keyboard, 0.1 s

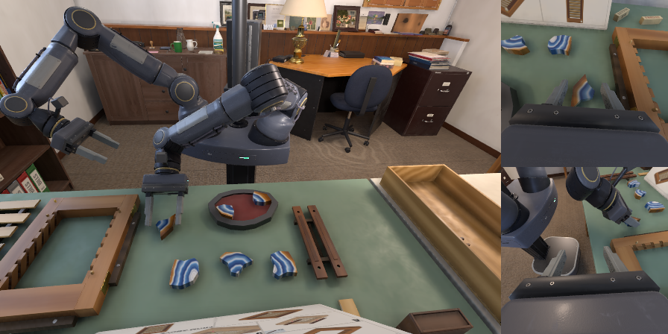R -405 390 592, 83 55 2, 3 -1 -100, 72. L -206 480 413, 6 59 -81, -100 0 -7, 64. Base. Camera 1308, 2 59 81, 100 -4 0

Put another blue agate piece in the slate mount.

L> f1
